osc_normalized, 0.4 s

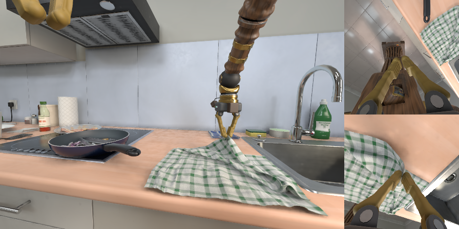R 407 -569 978, 0 0 -100, -59 -81 0, 2. L 363 -63 1193, 9 -10 -99, 21 -97 12, 3. Camera 158 -61 1098, 74 -66 -9, -67 -75 1

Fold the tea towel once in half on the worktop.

[0.025, 0.404, 0.248, 0.006, 0.005, 0.473, 1.00, 0.000, 0.000, 0.000, 0.000, 0.000, 0.000, 0.87]
